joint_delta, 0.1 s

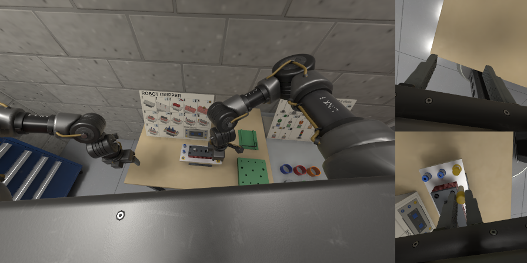R joints 82 11 -116 121 -70 -21 116, 350 -109 163, 0 0 -100, -99 15 0, 14. L joints 81 49 -122 127 -61 -27 -17, 336 317 150, 0 0 -100, 0 -100 0, 76. Torso joints 914. Base. Camera 118 -4 794, 51 -3 -86, -6 -100 0

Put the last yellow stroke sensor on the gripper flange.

R521409526427496559523486 L501499500501499501502500 B500500500
